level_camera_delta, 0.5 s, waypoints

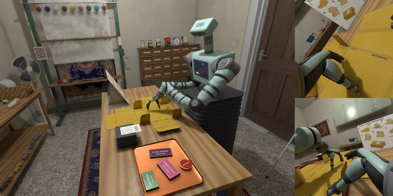R 126 499 1202, -3 36 -93, -96 -26 -7, 81, tips 13 -17 100, 17 93 103, 4 93 104. L 20 548 1085, 1 100 -1, 100 -1 -5, 81, tips 13 7 104, 17 -86 105, 4 -86 105. Base. Camera 576, -2 39 92, 100 6 0

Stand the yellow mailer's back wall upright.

R493525492500500500500t500503502i500499500m500500500 L502522500500500500499t500499500i500501500m500501500 B500500500
